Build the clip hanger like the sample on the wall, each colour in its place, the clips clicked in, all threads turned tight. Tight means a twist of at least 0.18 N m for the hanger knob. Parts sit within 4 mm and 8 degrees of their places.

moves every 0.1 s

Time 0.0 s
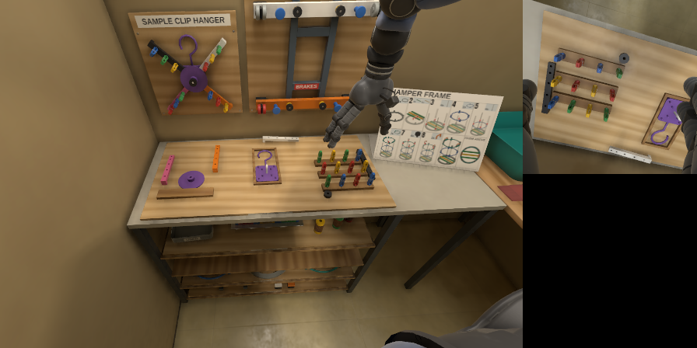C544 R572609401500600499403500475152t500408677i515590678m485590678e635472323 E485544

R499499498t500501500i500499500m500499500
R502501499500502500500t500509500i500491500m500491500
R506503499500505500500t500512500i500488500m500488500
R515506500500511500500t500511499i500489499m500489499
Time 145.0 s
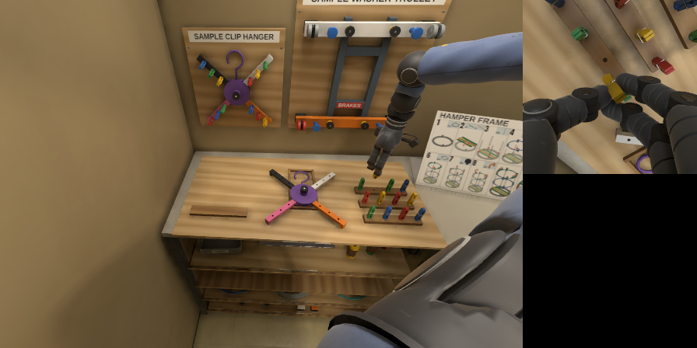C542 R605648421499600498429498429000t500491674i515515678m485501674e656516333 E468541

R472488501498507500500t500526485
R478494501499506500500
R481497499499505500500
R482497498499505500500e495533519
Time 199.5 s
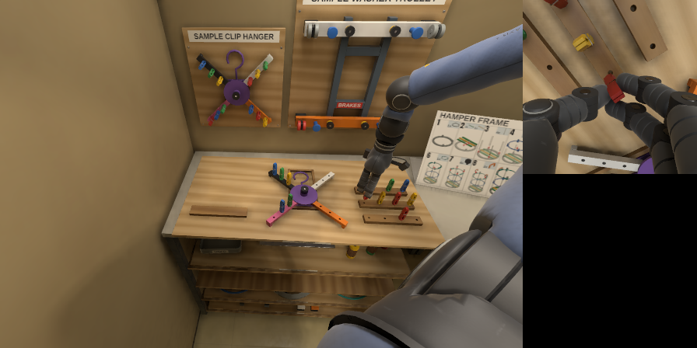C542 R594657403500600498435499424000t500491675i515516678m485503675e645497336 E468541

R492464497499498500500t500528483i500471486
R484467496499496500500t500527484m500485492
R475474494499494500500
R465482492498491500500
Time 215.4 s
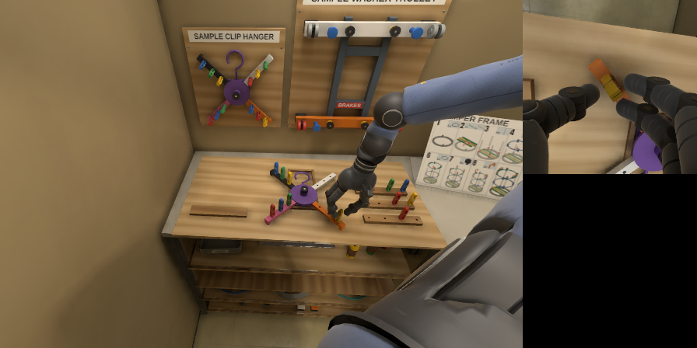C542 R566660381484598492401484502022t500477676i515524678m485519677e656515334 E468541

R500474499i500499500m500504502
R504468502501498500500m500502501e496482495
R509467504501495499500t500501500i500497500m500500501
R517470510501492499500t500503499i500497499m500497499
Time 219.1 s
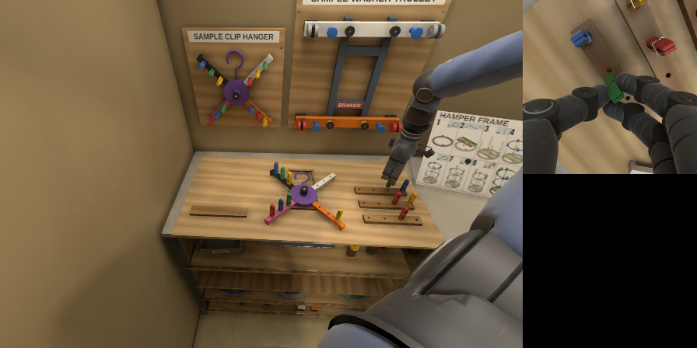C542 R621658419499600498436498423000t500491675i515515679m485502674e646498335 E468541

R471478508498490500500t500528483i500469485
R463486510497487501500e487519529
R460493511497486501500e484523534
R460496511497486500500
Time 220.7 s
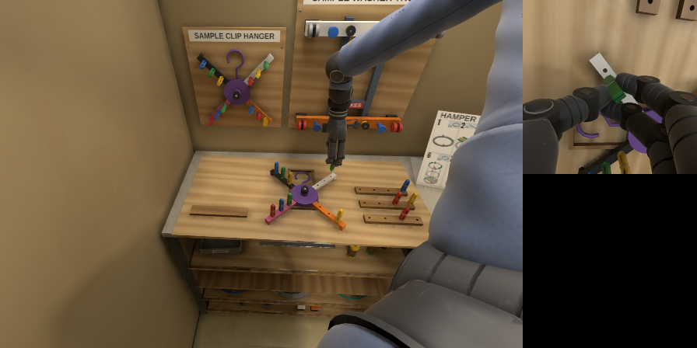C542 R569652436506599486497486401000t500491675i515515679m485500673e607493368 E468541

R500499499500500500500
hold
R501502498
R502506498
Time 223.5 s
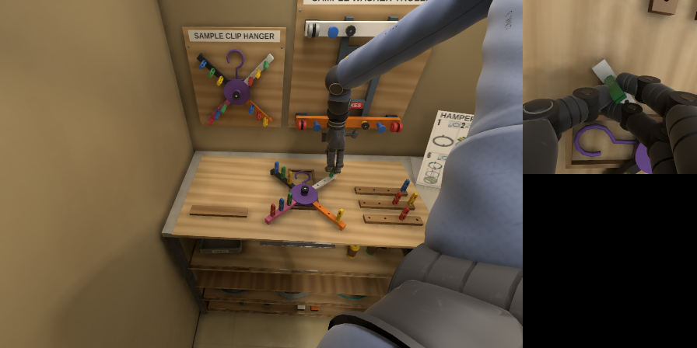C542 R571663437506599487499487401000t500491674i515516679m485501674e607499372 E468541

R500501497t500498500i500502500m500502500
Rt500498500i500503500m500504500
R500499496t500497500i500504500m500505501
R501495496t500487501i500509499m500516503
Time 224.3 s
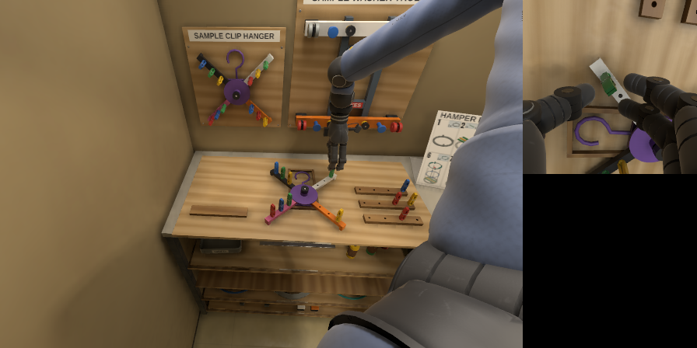C542 R571656436505599487498487401027t500472676i515524678m485520677e609495368 E468541

R514471490501504500500i500497500m500501501
R524475486501507500500t500501500i500499500
R533482481501510500500t500505498i500495499m500495499e524503486
R540490478502512500500t500503500i500499500m500499500e517496485
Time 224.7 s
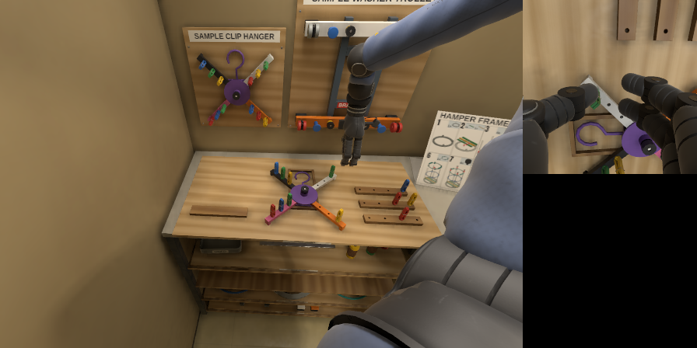C542 R581646431504599489488489401023t500476676i515522678m485521678e621491358 E468541

R544496475502513500500t500505499i500496499m500496499e505485486
R546497473502514500500t500500501i500501500m500502500e497480487
R547498472502514500500e501485488
R549499472502514500500e514498485
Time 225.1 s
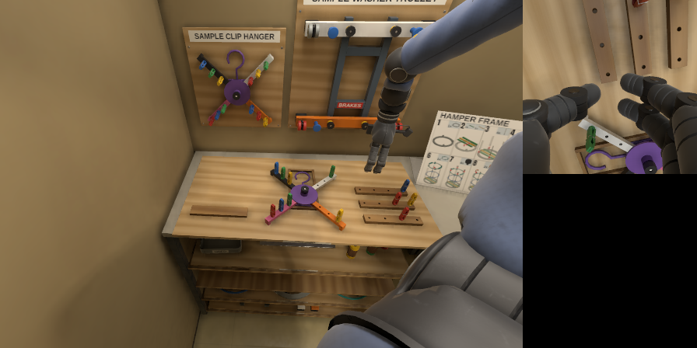C542 R603645419501600492466493406020t500478676i515521678m485521678e625479345 E468541

R551499472502515500500e524507482
R551501471503515500500e525510482
R549501472503514499500e523510484
R542503475502513499500e519513490
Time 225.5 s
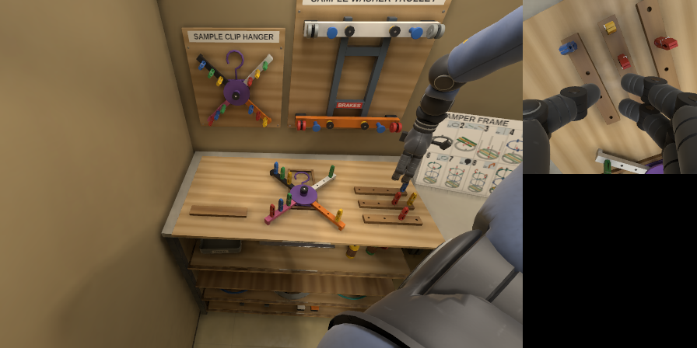C542 R624645407499600496446496416020t500478677i515521678m485521678e635476330 E468541

R536507479501511499500
R528511483501508499500
R520513488501506499500
R511511493
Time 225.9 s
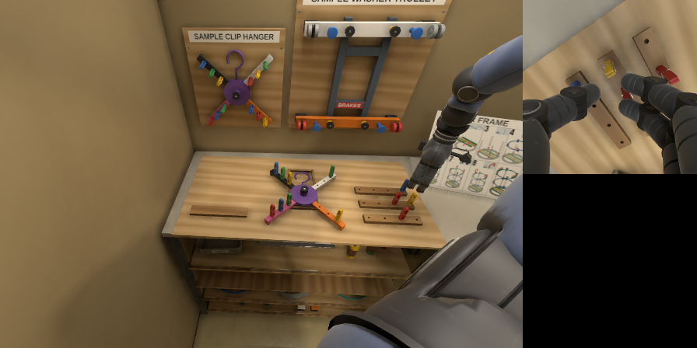C542 R635650401499600498437498423020t500478677i515521678m485521678e641477324 E468541

R504509496500501499500
R500505498
hold
R500499498
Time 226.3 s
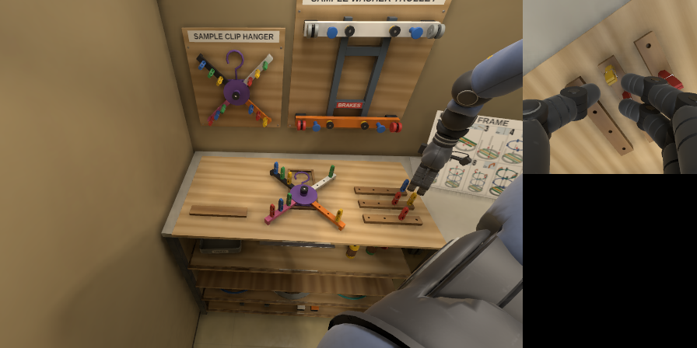C542 R636652400500600498436498423020t500478677i515521678m485521678e641479324 E468541

R500499498
hold
R499504499
R499510499500501499500
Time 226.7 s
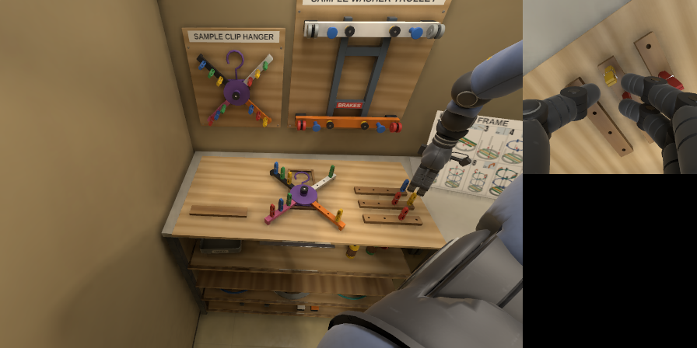C542 R636653401500600498436498423020t500478677i515521678m485521678e642479325 E468541

R499518499
R499524499501501500500t500502500i500498500m500498500
R499523499t500505500i500496500m500496500
R499517498
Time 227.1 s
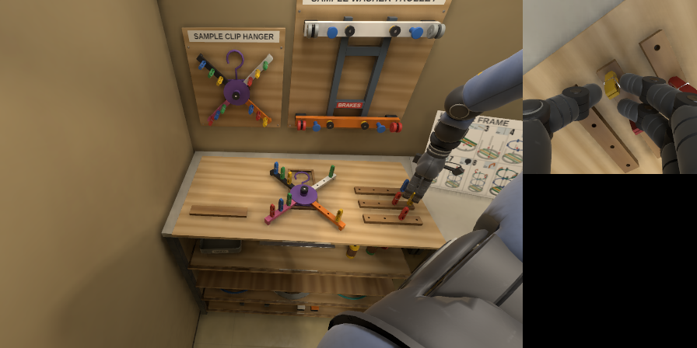C542 R636662401500600498435498424017t500480677i515520678m485520678e644486328 E468541

R499508498t500505500i500496500m500496500
Rt500505500i500496500m500496500
Rt500505500i500496500m500496500
Rt500505500i500496500m500496500
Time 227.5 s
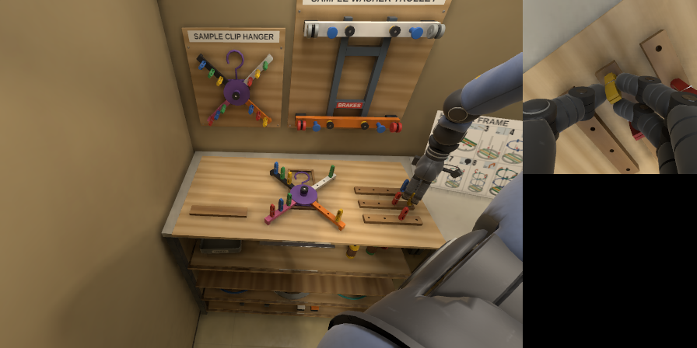C542 R636664400500600498435499424006t500486677i515515678m485515678e645488329 E468541

R500495499t500499500i500501500m500496500
R500490499t500499500m500496501
R499481499m500496500
R497474499m500495500
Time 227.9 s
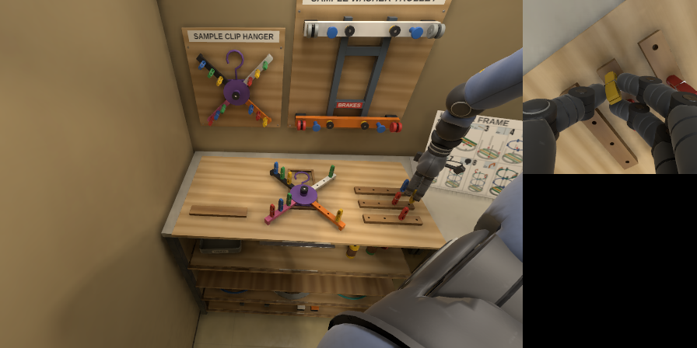C542 R636660400500600498435499424005t500486677i515516678m485510678e644485327 E468541

R492468501499498500500t500511496i500492498m500493497
R486467504499496500500t500503500i500498500m500498500e489495511
R476473509498493500500t500503499i500497499m500498499
R465480513498491500500t500514493i500486494m500490495
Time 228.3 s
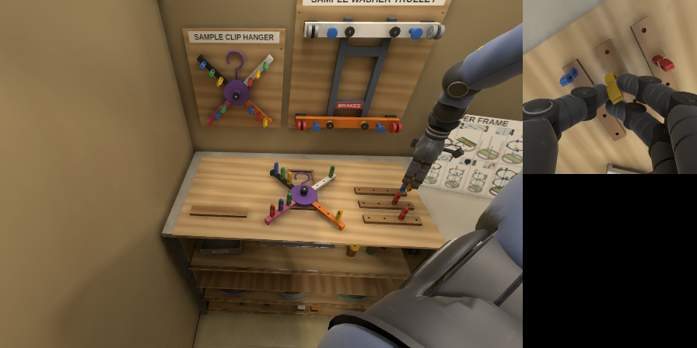C542 R628647404500600497441497419000t500489676i515516678m485506677e639476326 E468541

R455489517497489500500t500526485i500477489m500480490
R448495520497486501500t500529482i500474487m500479488
R444499521496485501500t500527483i500473487m500482490e474520549
R443499521496485500500t500527484m500482490e467518552
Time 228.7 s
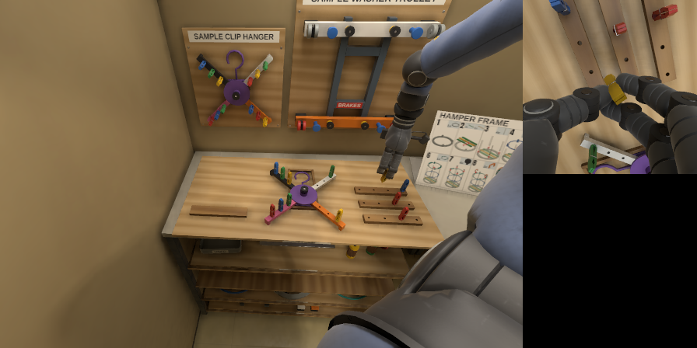C542 R606645413501600491458493409000t500492674i515515678m485500674e630477337 E468541

R442499521497486500500e463517551
R443499520497486500500
R444500519497485500500
R444500520497485500500
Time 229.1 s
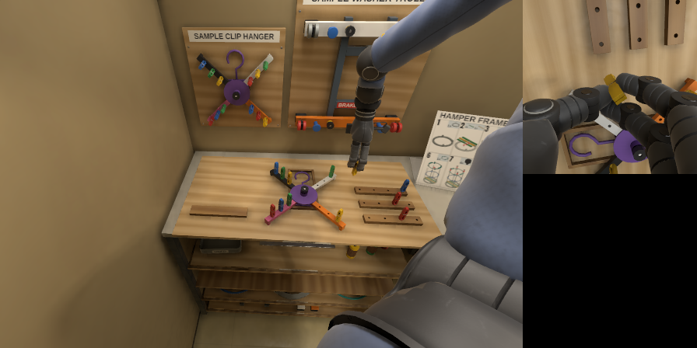C542 R585644421504599487476489403000t500492674i515515678m485500674e613478354 E468541

R448503519498487500500
R453507517498489501500
R464511512499491501500
R475512508499493500500
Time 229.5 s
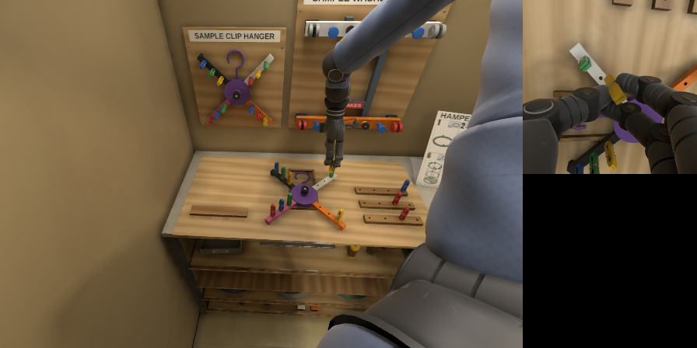C542 R566648429507598484494485401000t500492674i515515678m485500674e596480366 E468541

R485511504500496500500e486527524
R493510501e501529518
R499506499e502524514
hold
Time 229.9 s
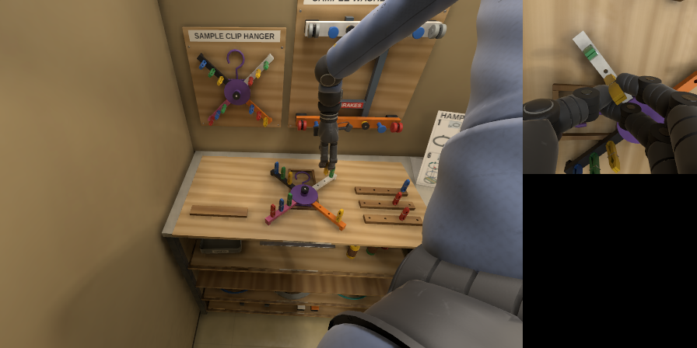C542 R562652431508598484497484401000t500492674i515515678m485500674e595485370 E468541

Rt500526485i500472486
R499499498500500500500
hold
R501502499500499501500
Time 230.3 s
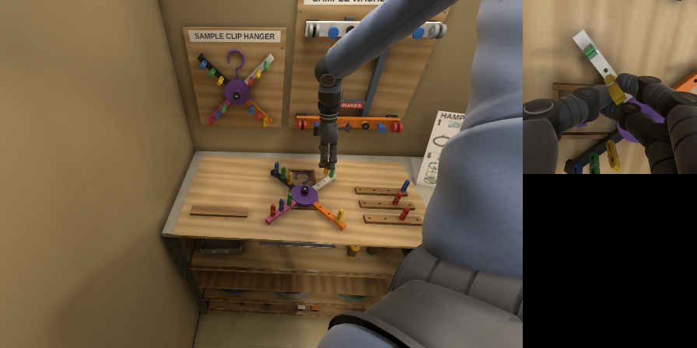C542 R562652431508598484497484401000t500492675i515515678m485500674e595485370 E468541

R503506499500499503500
R503512498499499504500
R503516498499499504500
R502518499500499503500
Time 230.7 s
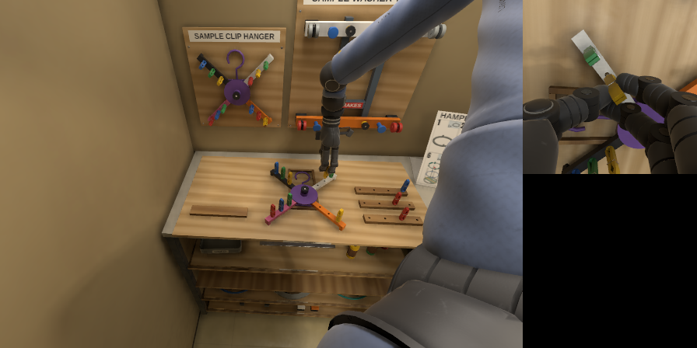C542 R563658431503599483500483401000t500492675i515515678m485500674e598489371 E468541

R500517498
R499515498
R499514499
R500512498
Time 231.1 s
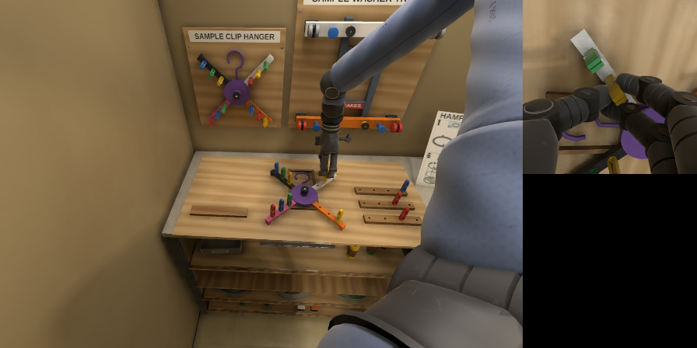C542 R563663431502599483500483401000t500492674i515515677m485500674e599494373 E468541

R500513498t500527484i500474489
R500514498
R500513497
hold
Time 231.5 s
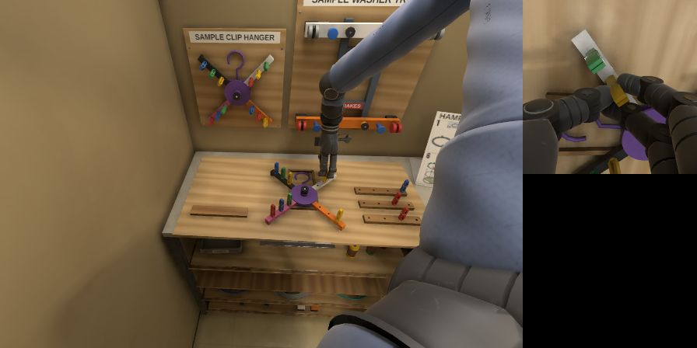C542 R563664433503599483500483401000t500493673i515516677m485500674e598495375 E468541

hold
R500507496
R500502496
R500498496
R500495496
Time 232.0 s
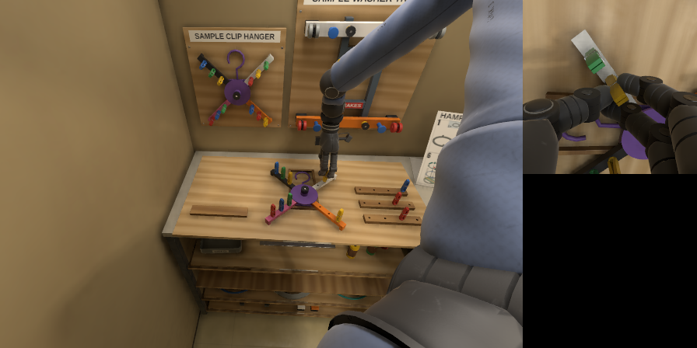C542 R563663432503599483500483401000t500493674i515516678m485500674e598494374 E468541

R499495497
hold
hold
hold
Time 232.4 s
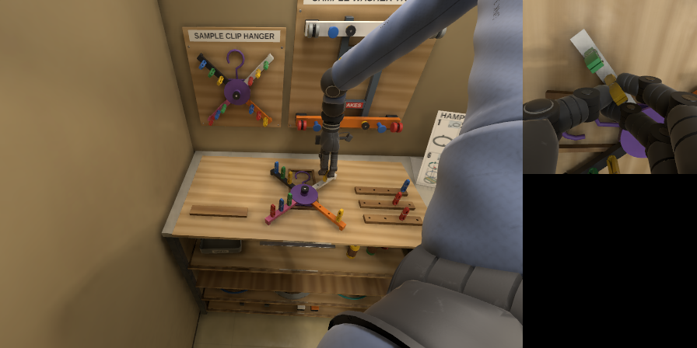C542 R563662431502599483501483401000t500492674i515516678m485500674e599493372 E468541

R500498498
R500499498t500521488i500480491m500487493
R500501498t500507497i500493498m500495498
R500504498t500499500i500501500m500501500
Rt500498500i500502500m500502500
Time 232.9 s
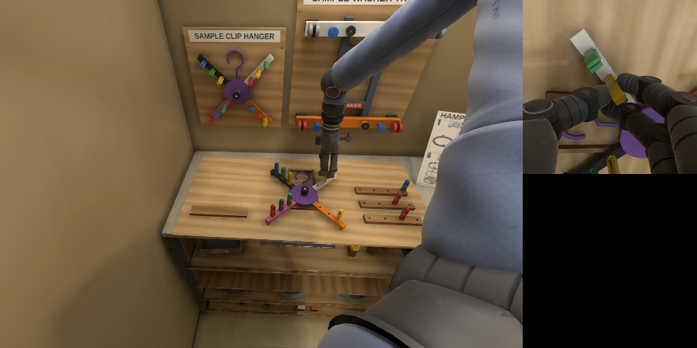C542 R563663431502599484501484401000t500491675i515516678m485501675e599493373 E468541

Rt500497500i500503500m500503500
Rt500496500i500504500m500504500
R500500497t500489501i500510500m500517502
R499495497t500488502i500508500m500518503
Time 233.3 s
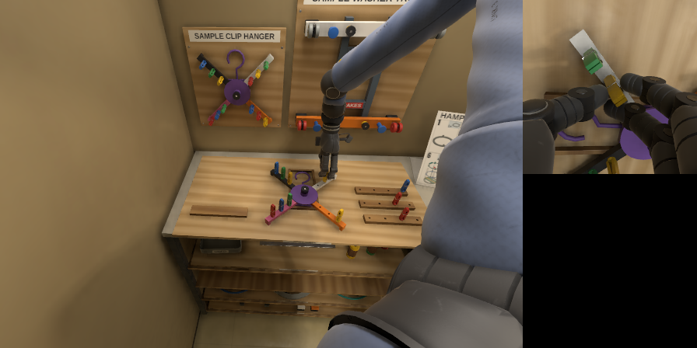C542 R563663431502599483501483401002t500487675i515520678m485504675e599494373 E468541

R499488497i500503500m500515503
R500480498i500498500
R502474497500501500500m500504501
R508471494500503500500t500499500i500498500
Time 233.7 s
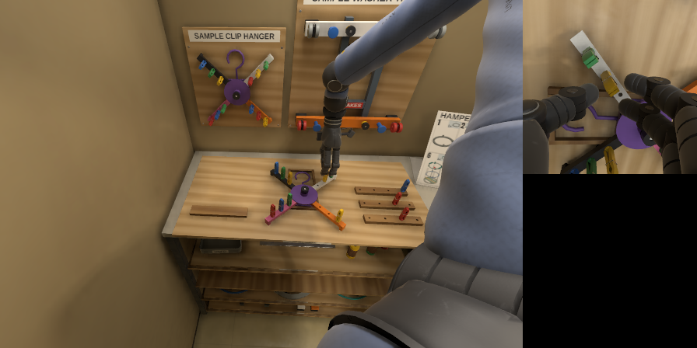C542 R563657430502599484500484401023t500477676i515525678m485521678e601489369 E468541

R516471490501505500500t500501500i500497500m500499500
R527475486502509500500t500503499i500498499m500497499
R536482482502512500500t500501500i500498500m500499500e528502484
R544492478502515499500e515493485
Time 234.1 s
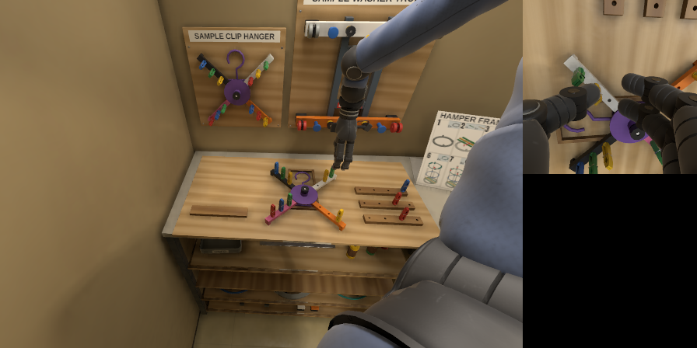C542 R574646425499599486488486402020t500478676i515522678m485520678e614483357 E468541

R548497475503517499500e506487485
R549498474503517499500e517495483
R550498474504517499500e530506480
R553500473504518498500e532510479
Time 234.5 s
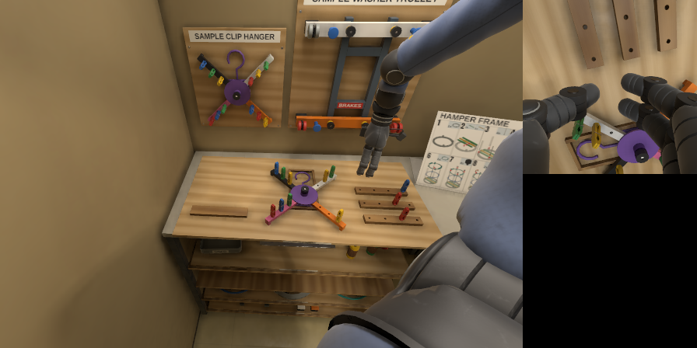C542 R596645415497600492463491408021t500477676i515521678m485521678e625476343 E468541

R553500473503518498500e528510481
R547503476502516498500e523512487
R540508479502514498500e519516494
R531512483502511498500e520523499
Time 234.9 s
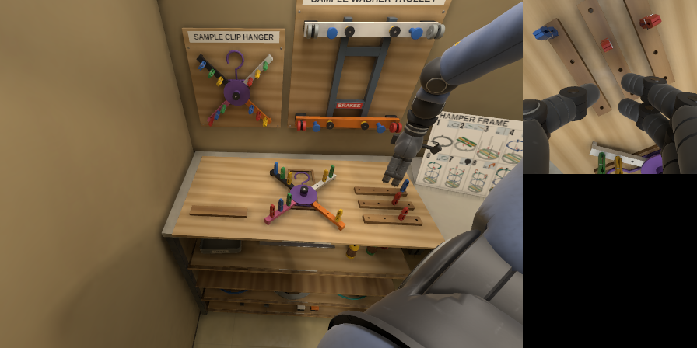C542 R616647405498600497441496419021t500477676i515521678m485521678e635475330 E468541

R522512488501508498500e518526504
R512511493
R504509496500501499500
R500506498
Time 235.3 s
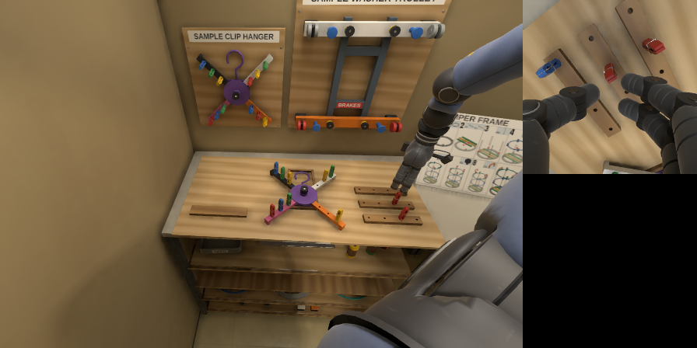C542 R622652402499600498435498424021t500477676i515521678m485521678e639479327 E468541

R500502498
hold
hold
R499505499
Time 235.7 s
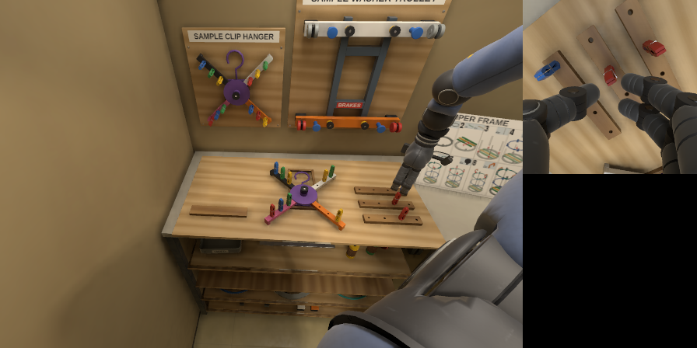C542 R622652401499600498435498424021t500477676i515521678m485521678e640479328 E468541

R498512500501501499500
R498520500
R499523499t500504500i500495500m500496500
R499521498m500495500
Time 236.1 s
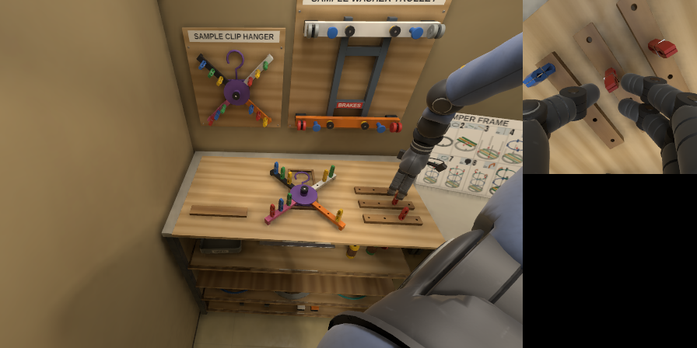C542 R622660402500600498434499425019t500478676i515520678m485520678e642485331 E468541

R499514498t500505500i500494500m500495500
R499507498t500504500i500494500m500495500
R499501499t500504500i500494500m500495500
Rt500504500i500494500m500495500
